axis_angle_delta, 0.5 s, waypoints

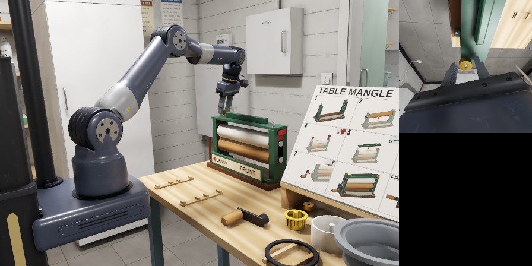R 646 193 230, -8 24 -97, -94 -33 0, 42. Base. Camera -180 -878 430, 53 82 -21, 83 -55 -5

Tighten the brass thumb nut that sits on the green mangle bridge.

position: -0.2 0.0 0.2; rotation: -0.15 -0.12 0.98 40.5
base: 0.0 0.0 0.0
